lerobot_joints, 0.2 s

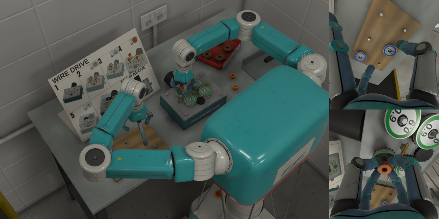R joints 89 23 -70 91 -91 92 116, 417 4 117, 0 0 -100, -86 52 0, 22, tips 0 -16 123, 17 0 123, 0 19 123, -18 0 123. L joints 73 74 -58 125 -83 92 -42, 378 273 149, 1 0 -100, -33 -94 0, 60, tips 0 36 123, 90 0 114, 0 -37 123, -96 0 109. Torso joints 409. Base. Camera -376 769 1453, 46 -38 -80, -66 -75 -1
{"right_j1.pos": 89.4, "right_j2.pos": 23.4, "right_j3.pos": -70.5, "right_j4.pos": 91.3, "right_j5.pos": -90.9, "right_j6.pos": 92.1, "right_j7.pos": 116.2, "right_grip.pos": 17, "right_thumb_x.pos": 0.0, "right_thumb_y.pos": -16.2, "right_thumb_z.pos": 122.9, "right_index_x.pos": 17.2, "right_index_y.pos": 0.0, "right_index_z.pos": 123.0, "right_middle_x.pos": 0.0, "right_middle_y.pos": 19.0, "right_middle_z.pos": 123.0, "right_ring_x.pos": -17.9, "right_ring_y.pos": 0.0, "right_ring_z.pos": 122.6, "left_j1.pos": 73.0, "left_j2.pos": 73.9, "left_j3.pos": -58.5, "left_j4.pos": 124.8, "left_j5.pos": -83.4, "left_j6.pos": 92.4, "left_j7.pos": -42.1, "left_grip.pos": 47, "left_thumb_x.pos": 0.0, "left_thumb_y.pos": 36.3, "left_thumb_z.pos": 123.0, "left_index_x.pos": 90.1, "left_index_y.pos": 0.0, "left_index_z.pos": 113.7, "left_middle_x.pos": 0.0, "left_middle_y.pos": -36.6, "left_middle_z.pos": 122.8, "left_ring_x.pos": -96.1, "left_ring_y.pos": 0.0, "left_ring_z.pos": 108.7, "t1.pos": 408.7, "forward.pos": 0.0, "left.pos": 0.0, "turn_left.pos": 0.0}

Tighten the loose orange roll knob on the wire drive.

{"right_j1.pos": 89.7, "right_j2.pos": 23.5, "right_j3.pos": -70.2, "right_j4.pos": 91.4, "right_j5.pos": -90.6, "right_j6.pos": 92.3, "right_j7.pos": 116.4, "right_grip.pos": 20, "right_thumb_x.pos": 0.0, "right_thumb_y.pos": -18.7, "right_thumb_z.pos": 122.9, "right_index_x.pos": 19.8, "right_index_y.pos": 0.0, "right_index_z.pos": 123.0, "right_middle_x.pos": 0.0, "right_middle_y.pos": 21.6, "right_middle_z.pos": 123.0, "right_ring_x.pos": -20.4, "right_ring_y.pos": 0.0, "right_ring_z.pos": 122.5, "left_j1.pos": 73.0, "left_j2.pos": 73.9, "left_j3.pos": -58.5, "left_j4.pos": 124.9, "left_j5.pos": -83.4, "left_j6.pos": 92.4, "left_j7.pos": -42.0, "left_grip.pos": 47, "left_thumb_x.pos": 0.0, "left_thumb_y.pos": 36.4, "left_thumb_z.pos": 122.2, "left_index_x.pos": 94.6, "left_index_y.pos": 0.0, "left_index_z.pos": 109.7, "left_middle_x.pos": 0.0, "left_middle_y.pos": -36.4, "left_middle_z.pos": 123.0, "left_ring_x.pos": -96.1, "left_ring_y.pos": 0.0, "left_ring_z.pos": 108.8, "t1.pos": 408.8, "forward.pos": 0.0, "left.pos": 0.0, "turn_left.pos": 0.0}
